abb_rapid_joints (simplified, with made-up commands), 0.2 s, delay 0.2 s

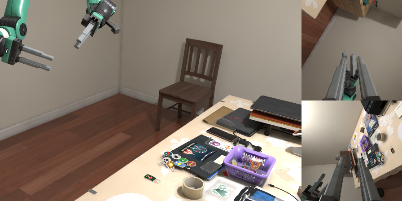R joints 71 24 78 -106 105 8, 323 -449 519, 81 49 -31, -26 -16 -95, 25. L joints -44 34 78 -140 59 80, 344 -317 569, 14 -90 -41, 57 -27 78, 20. Torso joints 607. Base. Camera 1086 -1233 831, -41 83 -37, 89 46 6
T_ROB_R: MoveAbsJ [71.2,23.8,77.7,-105.6,105.3,7.6], v10, fine, tool0;
T_ROB_R: g_MoveTo 24.7;
T_ROB_L: MoveAbsJ [-43.9,34.4,77.6,-140.1,58.6,80.5], v10, fine, tool0;
T_ROB_L: g_MoveTo 20.2;
Set_torso [607.1];
Set_base [0.0,0.0,0.0];

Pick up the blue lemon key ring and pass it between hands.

T_ROB_R: MoveAbsJ [71.1,23.8,77.7,-105.6,105.2,7.7], v400, fine, tool0;
Set_base [17.0,-15.6,11.6];
